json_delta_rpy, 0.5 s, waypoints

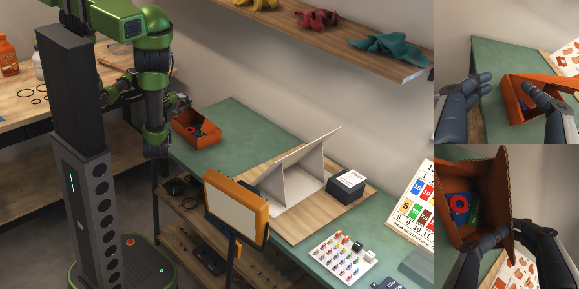R 456 6 207, 88 -13 -46, 45 -7 89, 0, tips 0 -3 142, 12 11 145, -12 11 145. L 536 185 150, 70 -57 -43, -46 -82 33, 49, tips 0 34 145, 12 -33 147, -12 -32 147. Base. Camera -791 -1330 1315, 60 54 -59, 70 -72 5

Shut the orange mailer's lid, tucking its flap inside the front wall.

{"right": {"position": {"x": 0.2, "y": -0.3, "z": -0.6}, "thumb": {"thumb_x": 0.0, "thumb_y": 15.4, "thumb_z": -8.6}, "index": {"index_x": 0.0, "index_y": -14.0, "index_z": -6.0}, "middle": {"middle_x": 0.0, "middle_y": -15.5, "middle_z": -6.9}}, "left": {"position": {"x": 91.0, "y": -100.9, "z": -11.9}, "rotation": {"roll": 22.5, "pitch": 27.9, "yaw": 4.0}, "thumb": {"thumb_x": 0.0, "thumb_y": 0.3, "thumb_z": 0.3}, "index": {"index_x": 0.0, "index_y": -0.3, "index_z": -0.1}, "middle": {"middle_x": 0.0, "middle_y": -0.5, "middle_z": 0.1}}, "base": {"forward": 0.2, "left": 0.0, "turn_left": 0.0}}
